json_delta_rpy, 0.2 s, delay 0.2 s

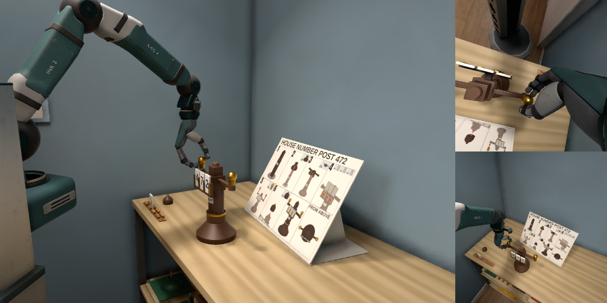R 428 -346 1040, 12 -59 -80, -15 78 -60, 30, tips 15 24 124, 24 69 125, 7 70 125. Base. Camera -612 -610 1278, 97 16 -19, 17 -99 0

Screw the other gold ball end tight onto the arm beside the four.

{"arm": {"position": {"x": -0.2, "y": -0.3, "z": 0.2}, "rotation": {"roll": 0.0, "pitch": 0.1, "yaw": 4.6}}}
